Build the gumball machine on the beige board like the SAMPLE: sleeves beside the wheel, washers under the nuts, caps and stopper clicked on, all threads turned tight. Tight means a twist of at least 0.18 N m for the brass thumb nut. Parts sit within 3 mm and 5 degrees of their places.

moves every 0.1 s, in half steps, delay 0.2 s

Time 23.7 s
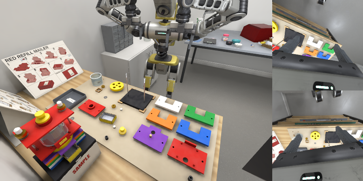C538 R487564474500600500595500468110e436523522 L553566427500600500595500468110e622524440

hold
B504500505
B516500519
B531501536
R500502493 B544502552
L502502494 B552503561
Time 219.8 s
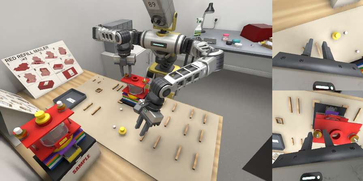C538 R479599409500600500600500494033e436553466 L496619329463591480451500587030e577563379

hold
R502500501500508500500
R502500501500550500500
R502502501500596500500
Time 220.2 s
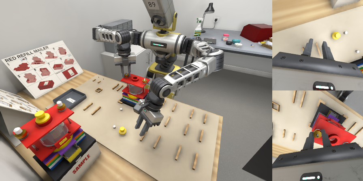C538 R479599409500600500599500515024e436554466 L496619329463591480451500587030e577563379

R502502501500618500500e504480505
R502500501500622500500
R502500501500624500500
R503502500500624500500e506478505
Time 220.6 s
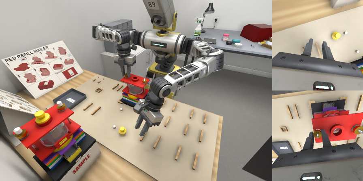C538 R479599409500600500587500450024e436552466 L496619329463591480451500587030e577563379

R503502500500622500500
R503502500500622500500
R503500500501622498500
R503500500500622500500e508476506
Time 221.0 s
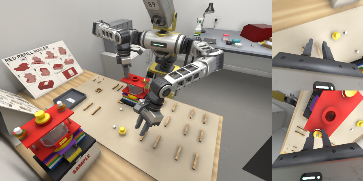C538 R479599409500600500515500401024e437548467 L496619329463591480451500587030e577563379

R503500500500622500500
R501500498500624500500
R502500497500622500500e512472507
R502500497498622499500
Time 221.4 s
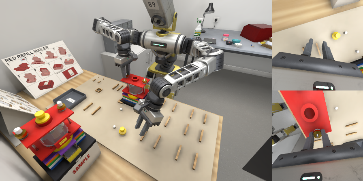C538 R479599409500600500432500427024e439543469 L496619329463591480451500587030e577563379

R501500498498622499500
R501500498500622500500
R501500498500622500500e520468507
R500500497500622500500
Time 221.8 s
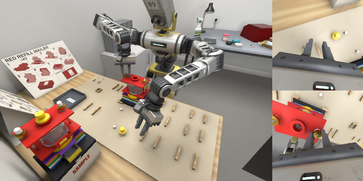C538 R479599409500600500400500508024e441538470 L496619329463591480451500587030e577563379

R500500497499622502500
R500500497499622502500
R500500497500622500500
R500500497500622500500e529466504
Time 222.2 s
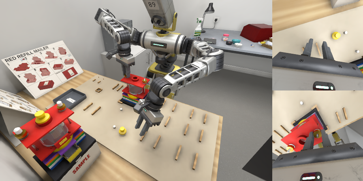C538 R479599409500600500444500583024e445532471 L496619329463591480451500587030e577563379

R498500499500622500500
R498500499500622500500
R498500499502622501500
R498500499502614501500
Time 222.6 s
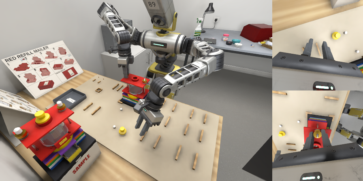C538 R479599409500600500530500596024e450525472 L496619329463591480451500587030e577563379

R498500499500574500500
hold
hold
hold
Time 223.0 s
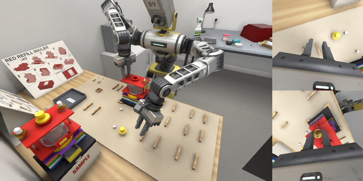C538 R479599409500600500582500557024e457520473 L496619329463591480451500587030e577563379

R500500500500500500510
R500500500500500500509
hold
R500500500
R500500500500472500500
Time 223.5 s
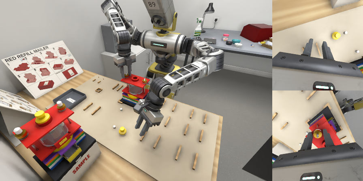C538 R479599409500600500582500557033e457520473 L496619329463591480451500587030e577563379

R500500500500426500500
R500500500500392500500
R500502500500380500500
R500502500500378500500e472528497
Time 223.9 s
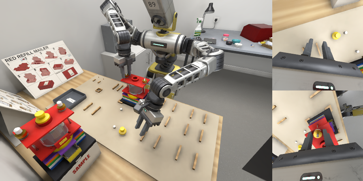C538 R479599409500600500566500575033e454522473 L496619329463591480451500587030e577563379

R500500500500378500500
R502500501500378500500
R500500500500378500500
R500500500500378500500
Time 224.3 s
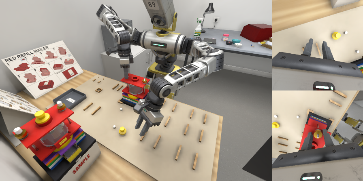C538 R479599409500600500483500598033e448528472 L496619329463591480451500587030e577563379

R500500500500378500500
R500500500500378500500e484524495
R500500500500380500500
R500500500500380500500
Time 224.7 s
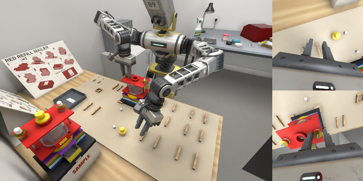C538 R479599409500600500412500548033e443535470 L496619329463591480451500587030e577563379

R500502500500378500500
R500502500500378500500e491522496
R502500501500378500500
R500498500500378500500
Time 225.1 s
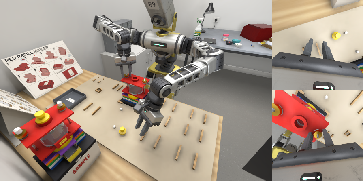C538 R479599409500600500408500462033e440541469 L496619329463591480451500587030e577563379

R500500500501378498500
R500502500500378500500e494518495
R500500500500378500500
R500500500500378500500
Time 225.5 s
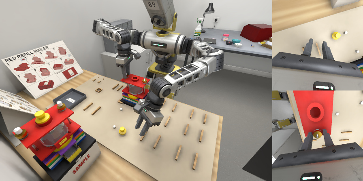C538 R479599409500600500473500404033e438546468 L496619329463591480451500587030e577563379

R500500500500378500500
R500500500500378500500e496516495
R500500500500378500500
R500502500500378500500
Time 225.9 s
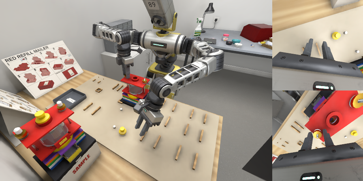C538 R479599409500600500558500419033e436550467 L496619329463591480451500587030e577563379

R500500500500378500500
R500500500500406500483
R500500500500452500500e501500498
hold
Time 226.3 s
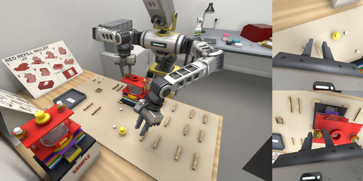C538 R479599409500600500600500495033e436554466 L496619329463591480451500587030e577563379

hold
R500500500500528500500
R502500501500576500490
R502500501500610500500
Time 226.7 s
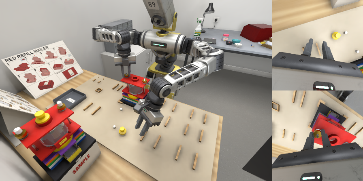C538 R479599409500600500599500516023e436554466 L496619329463591480451500587030e577563379

R502500501500620500500e505480504
R503500500500620500500
R503500500500622500500
R503500500500622500500e506478505
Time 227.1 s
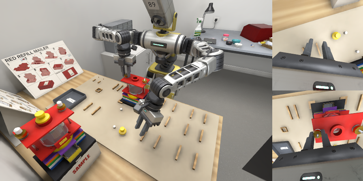C538 R479599409500600500591500459023e436552466 L496619329463591480451500587030e577563379

R503500500500622500500
R503500500500622500500
R501500498500622500500
R501500498500622500500e508476506
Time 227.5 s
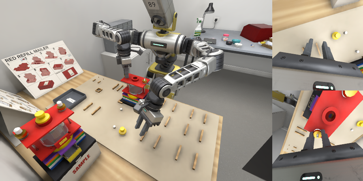C538 R479599409500600500514500401023e437547468 L496619329463591480451500587030e577563379

R501500498500622500500
R501500498500622500500
R501500498500622500500e512474507
R501500498500622500500
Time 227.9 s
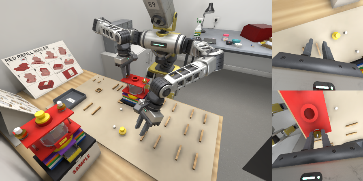C538 R479599409500600500431500427023e439543469 L496619329463591480451500587030e577563379

R501500498500622500500
R501500498500622500500e515472506
R501500498500622500500
R501500498500622500500
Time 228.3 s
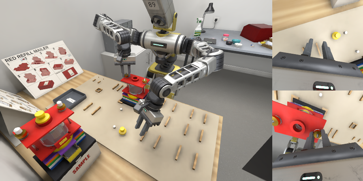C538 R479599409500600500400500508023e441538470 L496619329463591480451500587030e577563379

R500500497500622500500
R500500497500622500500e525468506
R500500497499622502500
R500500497499622502500
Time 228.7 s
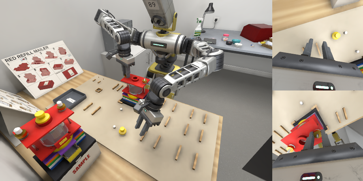C538 R479599409500600500444500583023e445532471 L496619329463591480451500587030e577563379

R498500499500622500500
R498500499500622500500
R500500500500622500500
R500500500500596500500
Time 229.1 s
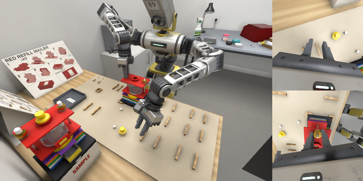C538 R479599409500600500530500595023e451525472 L496619329463591480451500587030e577563379

R500500500500548500500
hold
hold
R500500500502500501510
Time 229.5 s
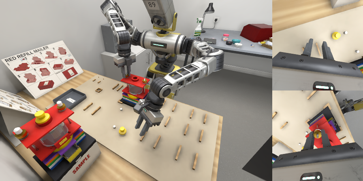C538 R479599409500600500582500557023e456521473 L496619329463591480451500587030e577563379

hold
hold
hold
R500500500500492500500
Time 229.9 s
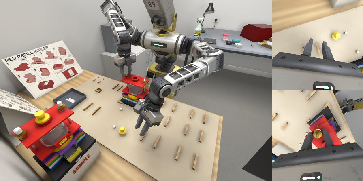C538 R479599409500600500582500557033e456521473 L496619329463591480451500587030e577563379

R500500500500452500500
R500500500500410500500
R500502500498392499500
R500500500500388500500e472524497
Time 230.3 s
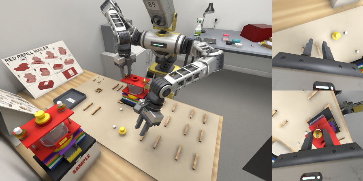C538 R479599409500600500573500568033e455522473 L496619329463591480451500587030e577563379

R500500500500386500500
R501500498500386500500
R498502499500388500500
R500500500500388500500
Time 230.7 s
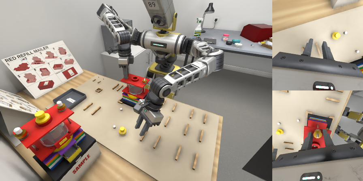C538 R479599409500600500501500600033e449527472 L496619329463591480451500587030e577563379

R500500500500386500500e482524497
R500500500500386500500
R500500500500386500500
R500500500500388500500
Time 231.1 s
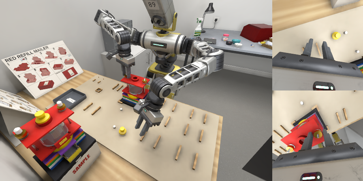C538 R479599409500600500426500568033e444534471 L496619329463591480451500587030e577563379

R500500500500388500500e486522495
R500500500500386500500
R500500500500386500500
R500502500500386500500
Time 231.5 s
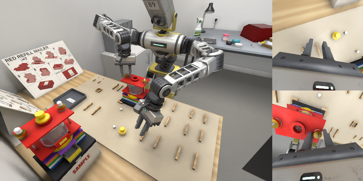C538 R479599409500600500400500491033e440539469 L496619329463591480451500587030e577563379

R500500500500386500500e494518495
R502500501500388500500
R500500500500388500500
R500502500501386498500
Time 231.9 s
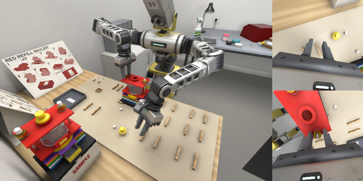C538 R479599409500600500440500420033e438544468 L496619329463591480451500587030e577563379

R500500500500386500500e496516495
R500500500500386500500
R500500500500386500500
R500500500500388500500
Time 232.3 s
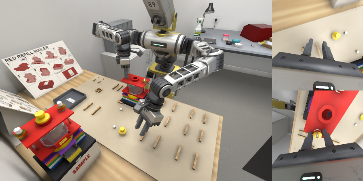C538 R479599409500600500519500402033e437548467 L496619329463591480451500587030e577563379

R500500500500388500500e498512496
R500500500500386500500
R500500500500386500500
R500502500500394500483
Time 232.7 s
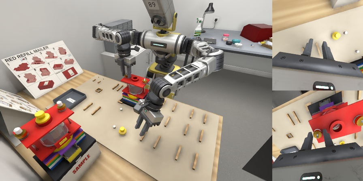C538 R479599409500600500585500448033e436552466 L496619329463591480451500587030e577563379

R500500500500434500500
R502500501500474500500
hold
R500500500500508500500
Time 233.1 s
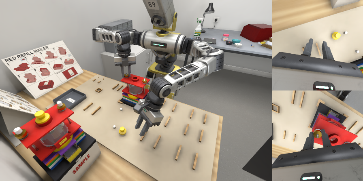C538 R479599409500600500599500515024e436555465 L496619329463591480451500587030e577563379

R500500500500550500500
R500500500500596500500e505480504
R502500501502618501500
R502500501502622501500
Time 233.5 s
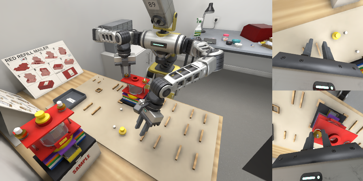C538 R479599409500600500600500503024e436555465 L496619329463591480451500587030e577563379

R502500501500622500500
R503500500500622500500e504480505
R503500500500622500500
R503500500500622500500
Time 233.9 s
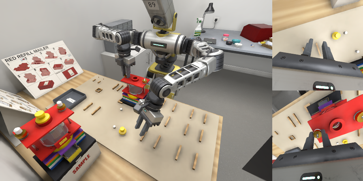C538 R479599409500600500574500433024e436551467 L496619329463591480451500587030e577563379

R501500498500622500500e506480505
R498500499500622500490
R498500499500622500500
R500500500500622500500e510474507
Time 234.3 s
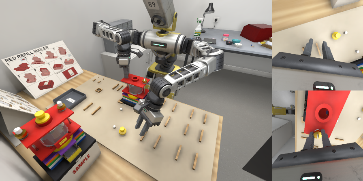C538 R479599409500600500482500402023e437547468 L496619329463591480451500587030e577563379

R500500500500622500500
R500500500500622500500
R500500500500622500500
R500500500500622500500e515470506
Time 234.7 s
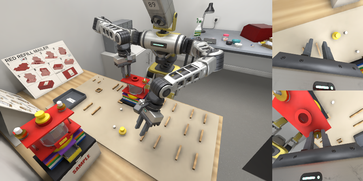C538 R479599409500600500412500452023e439542469 L496619329463591480451500587030e577563379

R500500500500622500500
R502500501502624501500
R502500501502622501500
R502500501500622500500e522468507
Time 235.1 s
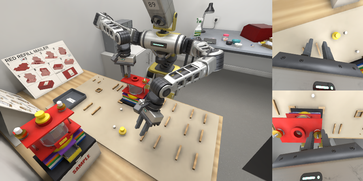C538 R479599409500600499408500539023e442536470 L496619329463591480451500587030e577563379

R502500501500622500500
R503500500500622500500
R503500500500622500500
R501500498500622500500
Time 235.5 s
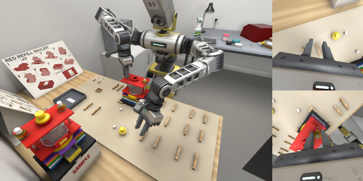C538 R479599409500600500473500596023e446530472 L496619329463591480451500587030e577563379

R501500498500622500500e536466504
R501500498500614500500
R501500498500574500500
hold
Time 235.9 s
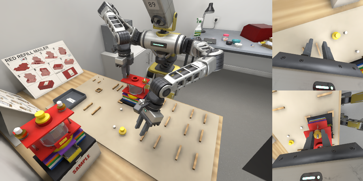C538 R479599409500600500558500581023e452523473 L496619329463591480451500587030e577563379

hold
hold
R501500498500500500510
hold
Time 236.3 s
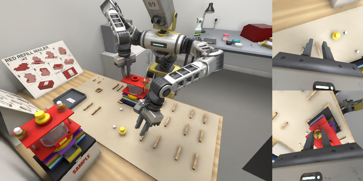C538 R479599409500600500581500558023e456521473 L496619329463591480451500587030e577563379

hold
hold
R500500500500474500500
R500500500500428500500
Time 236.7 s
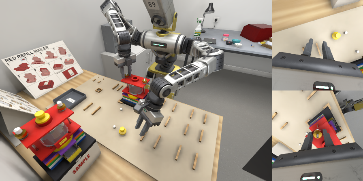C538 R479599409500600500582500558033e456521473 L496619329463591480451500587030e577563379

R500500500500396500500
R498500499500388500500
R500500500500386500500
R500500500500386500500
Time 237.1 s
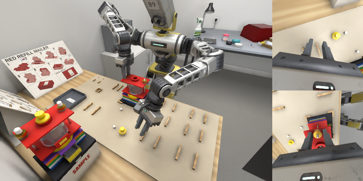C538 R479599409500600500539500592033e452524472 L496619329463591480451500587030e577563379

R500500500500386500500
R500500500500386500500e482524494
R500500500500386500500
R500500500500384500500
